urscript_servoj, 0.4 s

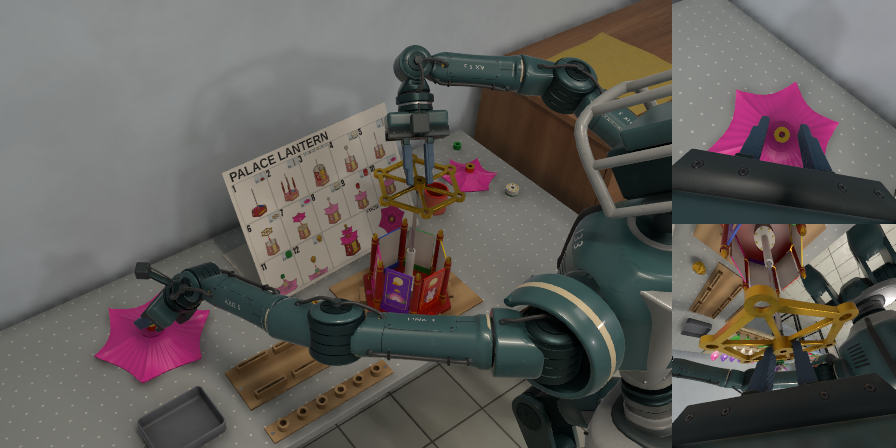R joints 108 5 -95 55 -30 96 -85, 437 71 318, -54 42 -73, -62 -78 1, 25. L joints 85 42 -109 37 86 -34 -152, 707 522 67, 62 25 -74, 37 -93 -1, 41. Torso joints 323. Base. Camera -202 918 1175, 52 -52 -68, -69 -72 2
servoj([1.8883, 0.0803, -1.6661, 0.9617, -0.5171, 1.6777, -1.4909]) # right
rq_move(198) # right
servoj([1.4752, 0.7250, -1.8998, 0.6489, 1.5060, -0.5916, -2.6542]) # left
rq_move(161) # left
set_torso([0.323])
set_base([0.000, 0.000, 0.0000])

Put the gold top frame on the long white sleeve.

servoj([1.8849, 0.0886, -1.6957, 0.9836, -0.5052, 1.6511, -1.5072]) # right
rq_move(255) # right
servoj([1.4754, 0.7252, -1.9004, 0.6497, 1.5050, -0.5914, -2.6530]) # left
